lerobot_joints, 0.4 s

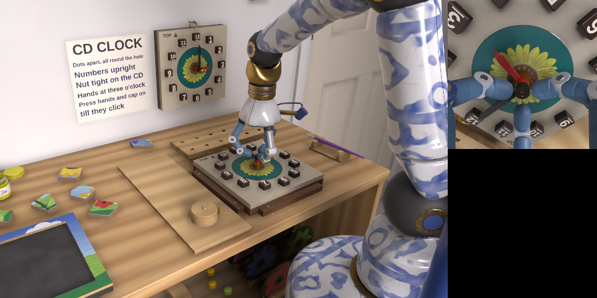R joints -49 13 -51 117 12 56 -116, 430 23 58, 0 1 -100, -31 95 1, 22, tips 0 -19 132, 16 9 132, -17 9 132. Torso joints 378. Base. Camera -166 559 489, 71 -53 -46, -58 -81 3
{"j1.pos": -48.6, "j2.pos": 12.7, "j3.pos": -50.6, "j4.pos": 116.7, "j5.pos": 12.2, "j6.pos": 56.0, "j7.pos": -116.1, "grip.pos": 15, "thumb_x.pos": 0.0, "thumb_y.pos": -19.2, "thumb_z.pos": 132.0, "index_x.pos": 16.3, "index_y.pos": 9.4, "index_z.pos": 132.2, "middle_x.pos": -16.5, "middle_y.pos": 9.2, "middle_z.pos": 132.4, "t1.pos": 378.0, "forward.pos": 0.0, "left.pos": 0.0, "turn_left.pos": 0.0}

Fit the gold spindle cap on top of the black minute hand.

{"j1.pos": -55.4, "j2.pos": 7.3, "j3.pos": -50.6, "j4.pos": 117.0, "j5.pos": 4.6, "j6.pos": 58.0, "j7.pos": -104.1, "grip.pos": 16, "thumb_x.pos": 0.0, "thumb_y.pos": -18.9, "thumb_z.pos": 132.0, "index_x.pos": 16.5, "index_y.pos": 9.4, "index_z.pos": 132.3, "middle_x.pos": -16.7, "middle_y.pos": 8.8, "middle_z.pos": 132.0, "t1.pos": 378.0, "forward.pos": 0.0, "left.pos": 0.1, "turn_left.pos": 0.0}
